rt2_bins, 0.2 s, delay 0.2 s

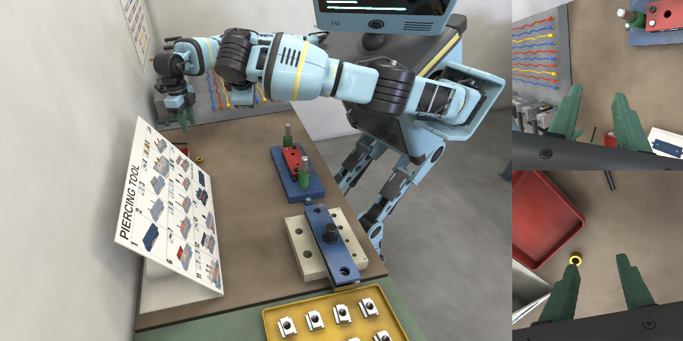R 640 -304 120, -4 8 -100, -77 -64 -2, 40. L 523 -60 286, -42 -49 -76, 48 59 -65, 33. Camera 885 596 681, -36 -66 -66, -85 53 -7

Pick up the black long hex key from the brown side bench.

0 135 104 113 123 125 141 162 128 128 128 128 128 128 179
